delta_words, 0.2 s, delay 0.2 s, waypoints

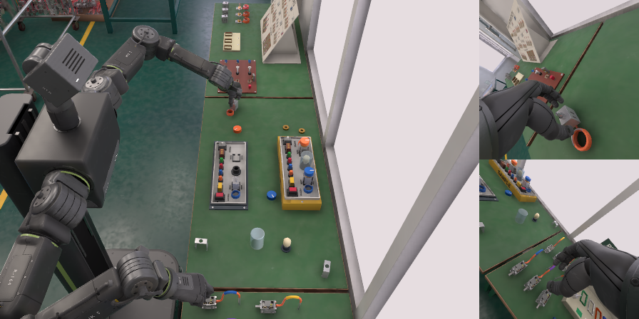R -102 899 398, 0 100 0, 97 0 24, 28, tips 12 19 104, 20 59 106, 5 60 105, -8 34 55, -18 33 50. L -14 1047 1295, -1 100 0, -42 -1 -91, 43, tips 12 -11 104, 20 -66 105, 6 -66 105, -8 -34 55, -18 -33 50. Base. Camera 1090, 0 74 68, 100 -1 0

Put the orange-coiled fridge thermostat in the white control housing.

R near 1 tipaway 0 open 1t500499501i500500500m500500500r500500500l500500500 L down 8 cw 1 tipright 1 close 1t500500500i500500500m500500500r500500499l500500500 B500501500
